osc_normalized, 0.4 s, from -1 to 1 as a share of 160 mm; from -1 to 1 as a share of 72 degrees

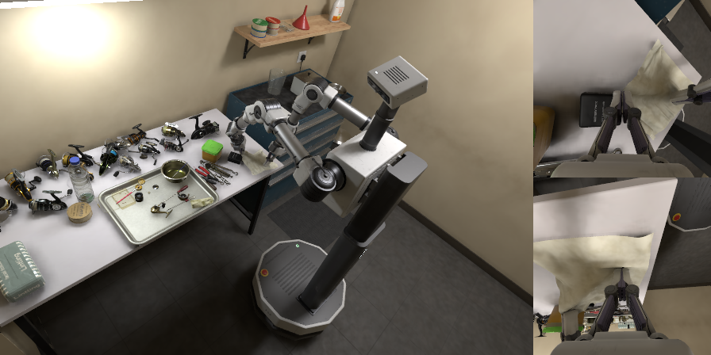R 516 -48 769, 3 44 -90, -100 9 1, 0. L 640 34 806, 4 -46 -89, -80 -55 25, 2. Camera -225 1028 1940, 40 -60 -70, -69 -70 21

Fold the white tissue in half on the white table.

[-0.129, -0.115, 0.001, 0.000, 0.000, 0.000, 0.99, -0.133, -0.076, -0.084, 0.047, -0.100, 0.022, 1.00]
